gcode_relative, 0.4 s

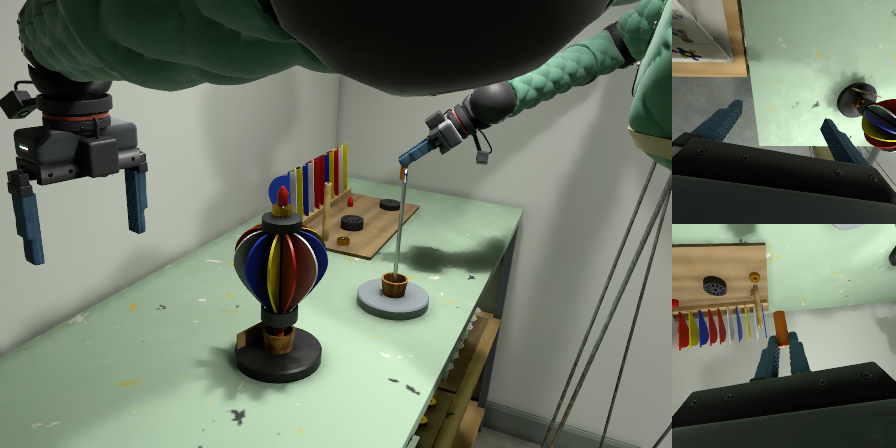R 611 -111 244, 67 37 -64, -49 87 0, 14. L 579 624 291, 0 0 -100, 0 -100 0, 110. Base. Camera 14 948 547, 55 -76 -35, -80 -60 6

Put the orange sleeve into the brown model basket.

T1 G91 G1 X-57.1 Y69.2 Z61.0 A0.1 B0.0 C14.3 S0.0
